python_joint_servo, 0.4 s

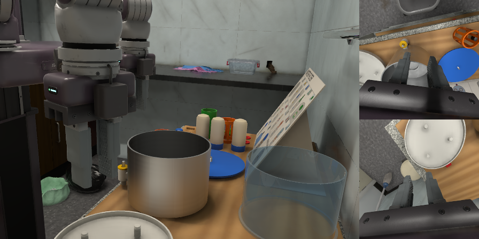R joints 28 34 20 91 0 34 -5, 434 -388 203, 0 0 -100, 39 92 0, 28. L joints -41 26 20 111 0 23 19, 321 -37 202, 0 0 -100, 38 93 0, 36. Torso joints 803. Base. Camera 636 -704 375, -28 92 -27, 95 30 4
right.servo_j([0.488, 0.600, 0.350, 1.588, 0.000, 0.599, -0.087])
right.gripper.move(0.028)
left.servo_j([-0.713, 0.458, 0.356, 1.936, 0.000, 0.396, 0.326])
left.gripper.move(0.036)
torso.move(0.803)
base.move(0.000, 0.000, 0.000)

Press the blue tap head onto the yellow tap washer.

right.servo_j([0.489, 0.600, 0.351, 1.589, -0.001, 0.597, -0.087])
left.servo_j([-0.447, 0.399, 0.464, 2.088, -0.026, 0.195, -0.141])
